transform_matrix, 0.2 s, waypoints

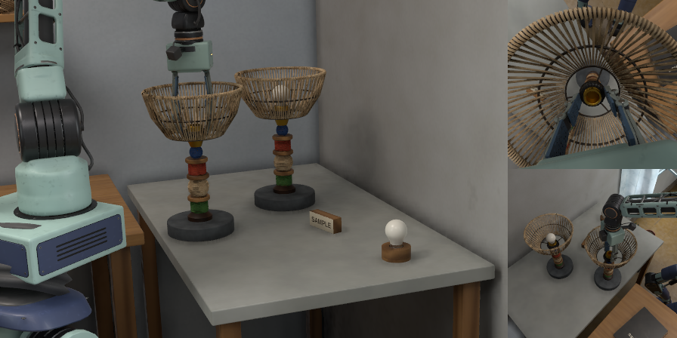R 489 42 999, 0 -1 -100, -50 86 0, 54. Base. Camera -962 -1171 1350, 79 57 -24, 58 -81 -4
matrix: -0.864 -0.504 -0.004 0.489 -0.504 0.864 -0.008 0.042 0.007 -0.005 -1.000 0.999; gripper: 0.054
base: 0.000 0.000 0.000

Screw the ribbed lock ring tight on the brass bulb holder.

matrix: -0.868 -0.496 0.004 0.490 -0.496 0.868 -0.010 0.042 0.001 -0.011 -1.000 0.999; gripper: 0.065
